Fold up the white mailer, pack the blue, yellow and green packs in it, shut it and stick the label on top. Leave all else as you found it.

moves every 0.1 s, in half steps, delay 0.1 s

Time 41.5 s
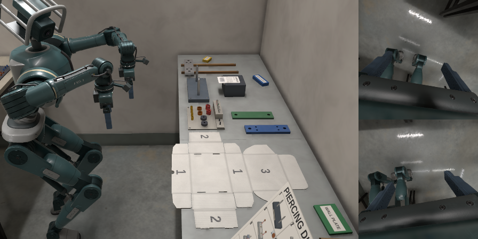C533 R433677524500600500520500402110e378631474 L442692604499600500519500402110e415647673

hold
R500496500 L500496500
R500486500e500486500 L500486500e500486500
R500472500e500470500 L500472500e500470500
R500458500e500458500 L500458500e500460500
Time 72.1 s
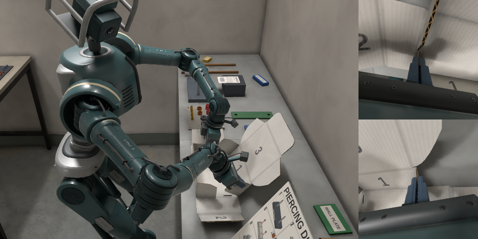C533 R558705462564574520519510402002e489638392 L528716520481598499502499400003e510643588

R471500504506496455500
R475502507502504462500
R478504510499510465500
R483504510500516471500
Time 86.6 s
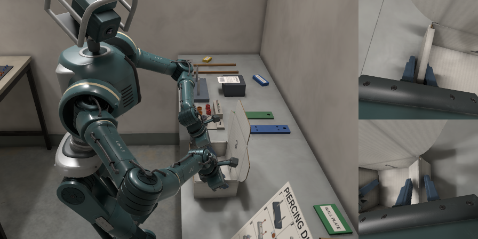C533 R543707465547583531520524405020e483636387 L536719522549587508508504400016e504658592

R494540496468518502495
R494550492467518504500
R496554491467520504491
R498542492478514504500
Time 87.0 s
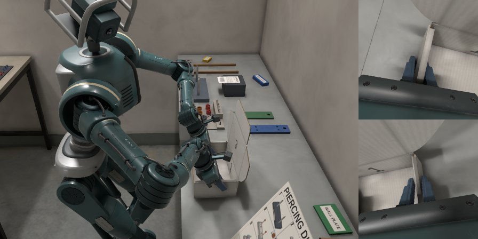C533 R542711464552586503506500400011e493640395 L536719522549587508508504400016e504658591

R498530496
R499532498
R497538499
R498540496
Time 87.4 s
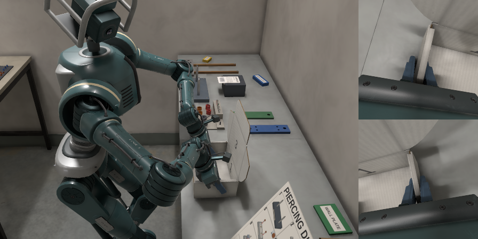C533 R542714464551586500505498400010e494641397 L536719522549587508508504400016e504658591

R498538496496502502503
R498534496
R498530496
R499526494496502502497
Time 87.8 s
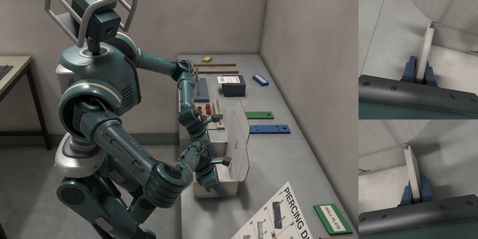C533 R542718464550586500505497400013e494643398 L536720522549587508508505400016e504658591

hold
hold
R502502499500500500500 L502502499500500500500
hold
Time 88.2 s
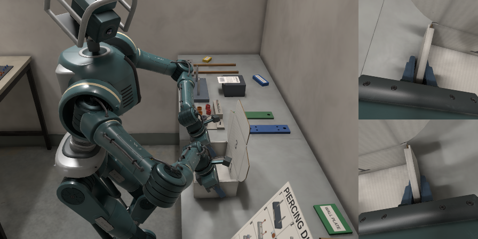C533 R542718464548587501505498400012e494643397 L536720522548588508508505400016e504658591

R504502500499500498497
hold
hold
R500506500 L501506502
R498516496497502495500 L499510503
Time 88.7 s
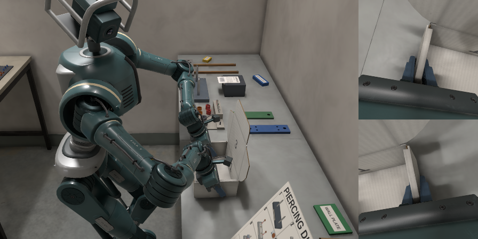C533 R542718464549587501505498400009e494643397 L536719522548587508508505400016e504658591

R494526492495504494500 L499516503501502497500
R494532492494504496503 L496516502
R493536490495504498500 L496516502
hold
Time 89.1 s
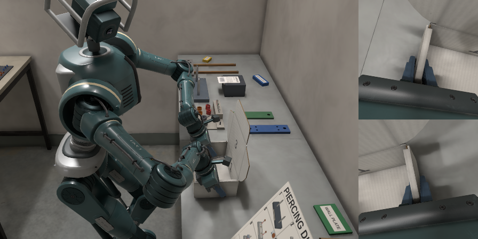C533 R542718464550586499505497400013e494643398 L536719522549587508508504400016e504658591

R494532492
hold
hold
hold
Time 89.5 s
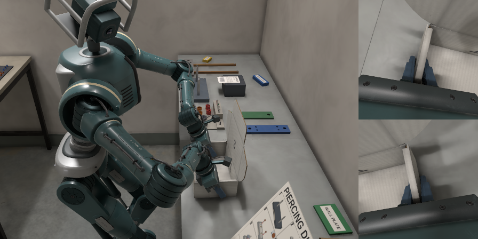C533 R542718464549587499505496400013e495643398 L536720522548587508508504400016e504658591

R495530494497504495503
hold
R495530494497502495497
hold
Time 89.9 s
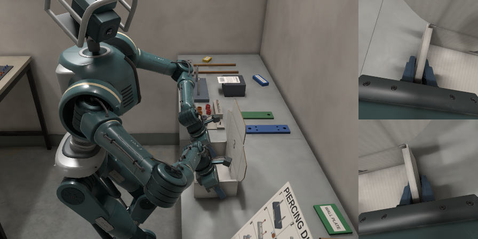C533 R542718464549587499504496400016e495643398 L536720522548587508508504400016e504658591

hold
R497510495497502493515 L499502503502500495510
R500488496e501498502 L499486503
R500456496e499480494 L498458501
